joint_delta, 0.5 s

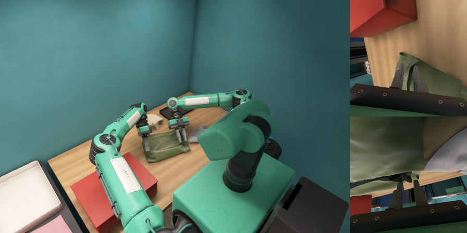R joints 89 50 -99 93 131 -100 66, 488 -250 45, -67 27 -69, -38 -92 0, 22. L joints 95 -6 -109 53 128 -109 126, 563 -59 47, -58 23 -78, 72 -30 -62, 19. Torso joints 551. Base. Camera -63 374 841, 56 -56 -61, -69 -72 3

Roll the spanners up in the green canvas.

R571503494496392521487506 L555510508510437566365506 T499 B500500500
